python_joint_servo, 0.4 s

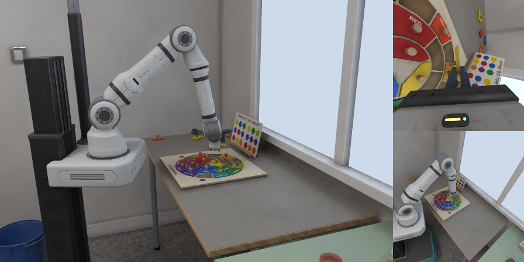R joints -17 44 124 106 51 -76, 483 306 91, 10 81 -57, 7 57 82, 8. Torso joints 483. Base. Camera 482 -1238 575, -6 96 -26, 100 6 -2
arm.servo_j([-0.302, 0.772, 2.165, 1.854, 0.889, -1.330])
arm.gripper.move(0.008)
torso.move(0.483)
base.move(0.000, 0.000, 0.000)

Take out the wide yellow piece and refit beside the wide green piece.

arm.servo_j([-0.263, 0.664, 2.205, 1.797, 0.881, -1.023])
arm.gripper.move(0.000)
